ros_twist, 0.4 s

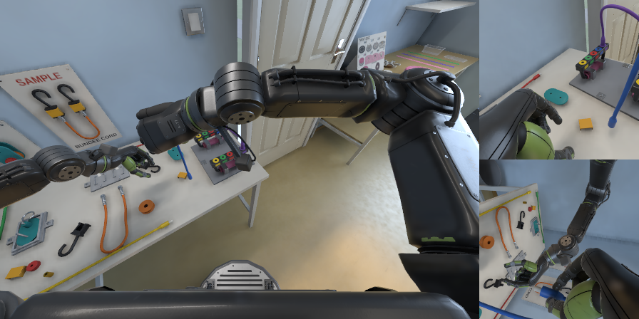R 368 173 1140, 64 46 -62, -59 81 -1, 4, tips 17 33 124, 17 58 126, 7 45 63, -10 43 56, -22 42 51. L 435 320 935, 5 -40 -92, -100 -9 -1, 22, tips 15 -21 124, 15 -72 125, 7 -44 74, -10 -40 66, -22 -39 60. Base. Head 0 50. Camera 99 3 1387, 64 0 -77, 0 -100 0

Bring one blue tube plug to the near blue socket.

right_twist: {linear: {x: 0.002, y: 0.000, z: -0.045}, angular: {x: 0.00, y: 0.00, z: 0.00}}
right_gripper: {position: 0.000}
right_thumb: {thumb_x: 0.000, thumb_y: 0.000, thumb_z: 0.000}
right_index: {index_x: 0.000, index_y: 0.000, index_z: 0.000}
right_middle: {middle_x: 0.000, middle_y: 0.000, middle_z: 0.000}
right_ring: {ring_x: 0.000, ring_y: 0.000, ring_z: 0.000}
right_little: {little_x: 0.000, little_y: 0.000, little_z: 0.000}
left_twist: {linear: {x: -0.007, y: -0.051, z: -0.126}, angular: {x: 0.03, y: 0.01, z: 0.00}}
left_gripper: {position: 0.022}
left_thumb: {thumb_x: 0.000, thumb_y: 0.000, thumb_z: 0.000}
left_index: {index_x: 0.000, index_y: 0.000, index_z: 0.000}
left_middle: {middle_x: 0.000, middle_y: 0.000, middle_z: 0.000}
left_ring: {ring_x: 0.000, ring_y: 0.000, ring_z: 0.000}
left_little: {little_x: 0.000, little_y: 0.000, little_z: 0.000}
cmd_vel: {linear: {x: 0.000, y: 0.000}, angular: {z: 0.000}}
head: {pan: 0.00, tilt: 0.00}
